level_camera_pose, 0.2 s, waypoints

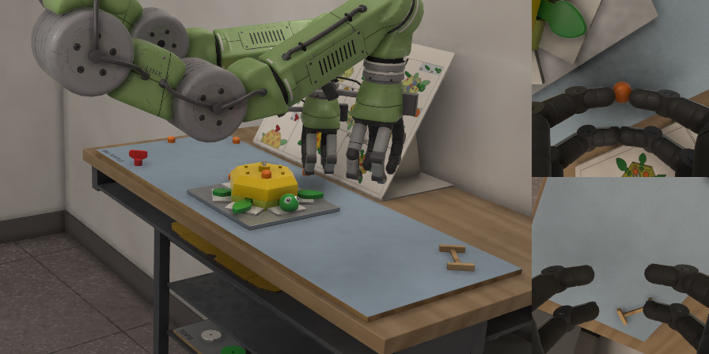R 181 393 1211, 0 100 0, 38 0 92, 40, tips 19 -28 131, 18 28 131, -18 28 131, -18 -28 131. L 120 490 1520, 0 100 0, -5 0 100, 10, tips 18 14 131, 18 -12 131, -18 -6 127, -18 6 128. Base. Camera 522, 2 31 95, 100 -5 0
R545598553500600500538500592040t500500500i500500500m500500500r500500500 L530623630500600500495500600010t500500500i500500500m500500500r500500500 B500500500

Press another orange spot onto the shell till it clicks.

L527614623500600500506500600000t500492495i500511494m500505498r500495498
